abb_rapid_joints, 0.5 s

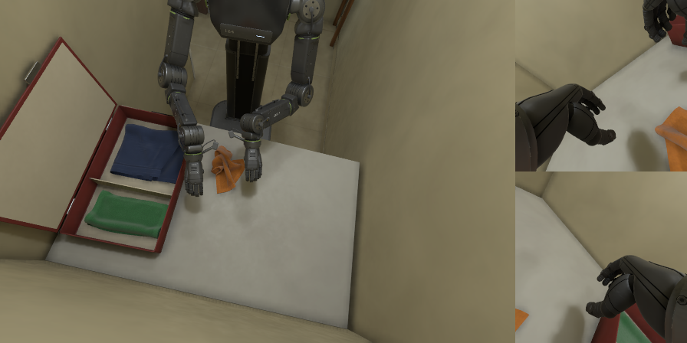R joints 39 13 -35 76 12 -53 24, 680 -96 157, 27 4 -96, 95 18 27, 40, tips 13 13 104, 17 66 106, 3 66 105, -11 66 103, -23 67 92. L joints 29 10 -39 94 -13 -75 50, 600 77 152, 27 4 -96, -95 -16 -27, 37, tips 13 -14 105, 18 -64 105, 3 -65 105, -11 -65 102, -23 -66 91. Torso joints 801. Base. Camera 949 54 1097, -36 6 -93, -10 99 10
T_ROB_R: MoveAbsJ [39.4,13.1,-35.0,75.6,11.7,-53.0,23.8], vmax, fine, tool0;
T_ROB_R: g_MoveTo 40.2;
T_ROB_R: Set_thumb [12.7,13.0,104.4];
T_ROB_R: Set_index [17.4,65.7,105.6];
T_ROB_R: Set_middle [3.4,65.8,105.1];
T_ROB_R: Set_ring [-10.8,65.5,102.6];
T_ROB_R: Set_little [-23.3,67.2,91.7];
T_ROB_L: MoveAbsJ [28.8,10.4,-39.3,94.0,-13.5,-74.7,50.4], vmax, fine, tool0;
T_ROB_L: g_MoveTo 37.4;
T_ROB_L: Set_thumb [12.7,-14.4,104.7];
T_ROB_L: Set_index [17.6,-64.0,105.3];
T_ROB_L: Set_middle [3.2,-64.9,105.0];
T_ROB_L: Set_ring [-10.7,-64.6,102.0];
T_ROB_L: Set_little [-23.0,-65.7,91.3];
Set_torso [801.4];
Set_base [0.0,0.0,0.0];

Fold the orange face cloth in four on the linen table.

T_ROB_R: MoveAbsJ [30.3,22.7,-31.7,95.6,15.1,-63.9,25.2], vmax, fine, tool0;
T_ROB_R: g_MoveTo 40.3;
T_ROB_R: Set_thumb [12.7,13.3,105.0];
T_ROB_R: Set_index [17.4,65.6,105.7];
T_ROB_R: Set_middle [3.5,65.7,105.2];
T_ROB_R: Set_ring [-10.7,65.7,102.6];
T_ROB_L: MoveAbsJ [18.9,11.6,-43.1,101.9,-17.7,-75.3,52.6], vmax, fine, tool0;
T_ROB_L: g_MoveTo 33.1;
T_ROB_L: Set_thumb [12.2,-16.5,104.7];
T_ROB_L: Set_index [17.6,-62.1,105.8];
T_ROB_L: Set_middle [3.2,-62.7,105.2];
T_ROB_L: Set_ring [-10.7,-63.1,101.9];
T_ROB_L: Set_little [-23.0,-64.9,91.3];
